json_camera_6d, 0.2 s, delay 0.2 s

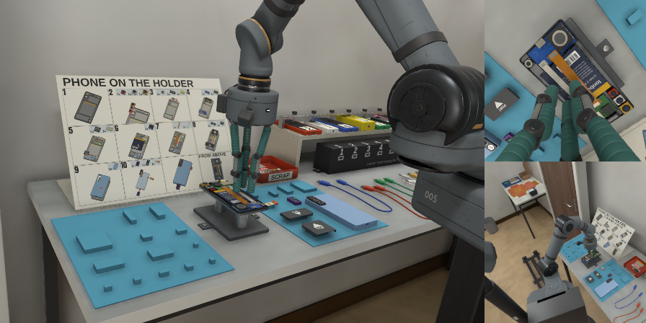R 3 48 873, -10 95 30, -82 10 -57, 18. Base. Camera 390, 10 -95 -30
{"arm": {"position": [0.003, 0.048, 0.873], "rotation": [0.566, 0.302, -0.767, -0.819, 0.098, -0.565], "gripper": 0.018}, "base": [0.000, 0.000, 0.000]}

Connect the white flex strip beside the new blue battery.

{"arm": {"position": [0.007, 0.056, 0.879], "rotation": [0.559, 0.303, -0.772, -0.824, 0.095, -0.559], "gripper": 0.000}, "base": [0.000, 0.000, 0.000]}
